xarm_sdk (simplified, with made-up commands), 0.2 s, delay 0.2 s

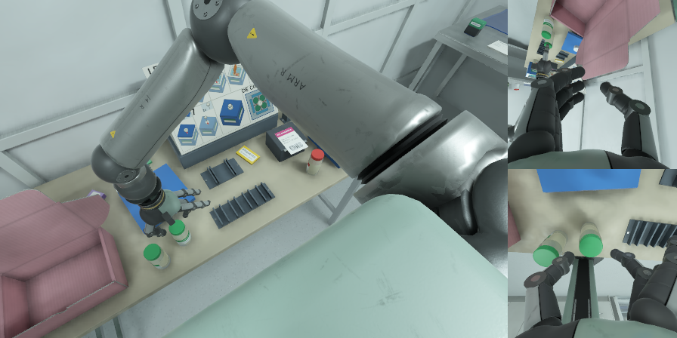R 459 8 137, 0 -7 -100, 19 -98 7, 55, tips 0 -37 145, 23 102 129, 0 36 147, -23 101 131. L 460 444 412, 44 -56 -70, 79 62 0, 24, tips 0 21 145, 23 -20 147, 0 -20 147, -23 -20 147. Base. Camera 115 -34 786, 48 -30 -82, -53 -85 0
right.set_servo_cartesian([458.6, 8.0, 137.4, 176.2, 0.6, 11.2])
right.set_gripper_position(373)
right.move_thumb(0.0, -37.3, 144.9)
right.move_index(23.0, 102.3, 129.0)
right.move_middle(0.0, 35.8, 146.6)
right.move_ring(-23.0, 100.9, 130.8)
left.set_servo_cartesian([459.6, 443.6, 412.0, 179.7, 45.3, 127.8])
left.set_gripper_position(159)
left.move_thumb(0.0, 21.4, 144.8)
left.move_index(23.0, -19.8, 146.6)
left.move_middle(0.0, -19.9, 146.5)
left.move_ring(-23.0, -19.7, 146.5)
base.move(0.0, 0.0, 0.0)

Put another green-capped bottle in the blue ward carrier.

right.set_servo_cartesian([460.6, 7.2, 112.0, 176.3, 0.5, 11.3])
right.set_gripper_position(376)
right.move_thumb(0.0, -37.6, 144.9)
right.move_index(23.0, 102.2, 129.1)
right.move_middle(0.0, 35.7, 146.3)
right.move_ring(-23.0, 103.2, 128.4)
left.set_servo_cartesian([459.7, 443.5, 412.0, 179.7, 45.2, 127.8])
left.set_gripper_position(158)
left.move_thumb(0.0, 21.5, 144.8)
left.move_index(23.0, -19.7, 146.5)
left.move_middle(0.0, -19.7, 146.5)
left.move_ring(-23.0, -19.8, 146.5)
base.move(0.0, -0.1, 0.0)
